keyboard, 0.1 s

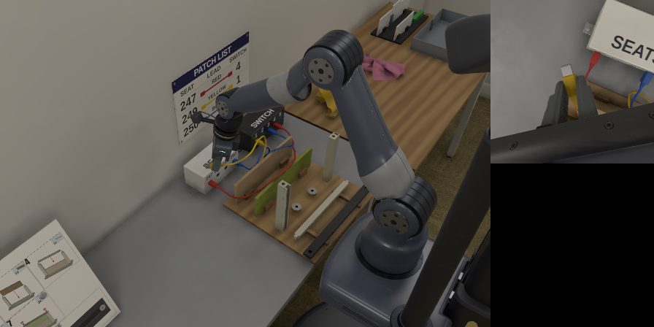R -85 962 977, -24 97 1, 1 -1 100, 14. Base. Camera 1135, 0 70 71, 100 0 0

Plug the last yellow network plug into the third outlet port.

> d10 f6 w18 e7 j1 x6
